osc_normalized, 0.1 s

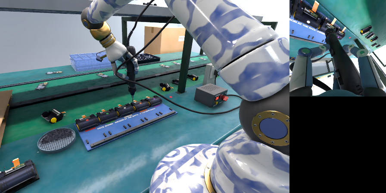R 596 -91 188, -16 -53 -83, 16 -84 51, 36, tips 0 -31 146, 20 11 148, -22 10 149. Base. Camera 41 283 399, 69 -57 -44, -63 -78 3

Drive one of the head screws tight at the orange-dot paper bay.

[0.001, -0.001, -0.013, 0.000, 0.000, 0.000, 0.70, 0.000, 0.019, -0.015, -0.025, -0.019, -0.019, 0.022, -0.012, -0.019, 0.000, 0.000, 0.000]
